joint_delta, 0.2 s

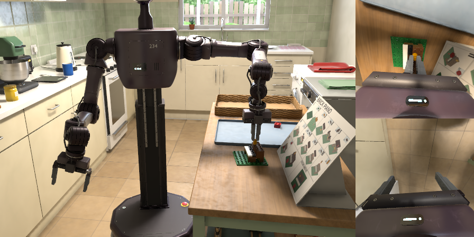R joints 17 11 -3 82 -24 -100 28, 529 -302 -16, -1 -27 -96, 8 96 -27, 110. L joints 61 85 -71 102 -82 -4 101, 391 454 89, 0 0 -100, 9 100 0, 7. Torso joints 733. Base. Camera 1653 50 623, -94 6 -33, 6 100 -2

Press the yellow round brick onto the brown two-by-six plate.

R499500501501500500500500 L501500501500498501500511 B500500500
